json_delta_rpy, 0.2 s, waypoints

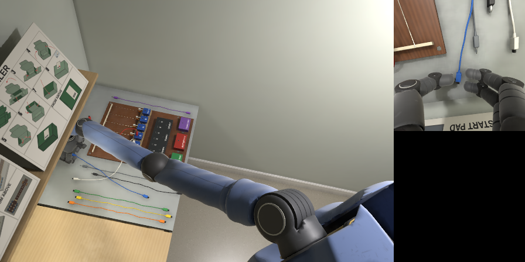R 583 -1065 28, 3 -3 -100, 74 67 1, 20, tips 0 -22 159, 15 21 160, -15 20 160. Base. Camera 505 -137 1557, -32 -45 -83, -90 42 12

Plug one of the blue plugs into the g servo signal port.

{"arm": {"position": {"x": -0.2, "y": 1.7, "z": 0.8}, "thumb": {"thumb_x": 0.0, "thumb_y": -0.3, "thumb_z": 0.4}, "index": {"index_x": 0.0, "index_y": -0.1, "index_z": 0.7}, "middle": {"middle_x": 0.0, "middle_y": -0.2, "middle_z": 0.4}}}
